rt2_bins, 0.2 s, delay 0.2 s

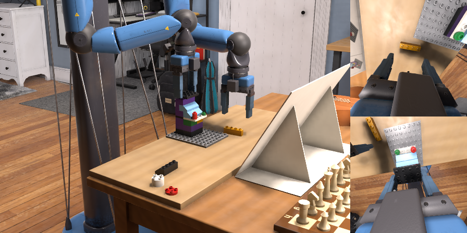R 302 1 164, -1 0 -100, 0 -100 0, 63. L 429 112 91, 0 0 -100, -99 -10 0, 76. Base. Camera 1198 -1174 561, -59 74 -31, 78 62 -1

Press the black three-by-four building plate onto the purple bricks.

0 128 128 123 128 128 128 111 128 128 128 128 128 128 50 128 128 128
